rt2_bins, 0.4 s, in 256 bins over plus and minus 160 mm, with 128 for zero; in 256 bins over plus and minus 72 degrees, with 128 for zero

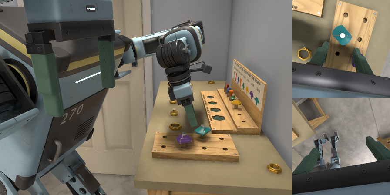R 349 -275 300, 0 -1 -100, 0 -100 1, 110. L 422 128 94, 30 9 -95, 26 -97 -1, 56. Base. Camera 547 -522 396, -37 87 -33, 92 38 -4

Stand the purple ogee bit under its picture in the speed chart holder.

0 128 128 128 128 128 128 0 115 83 113 128 128 128 124 128 128 128
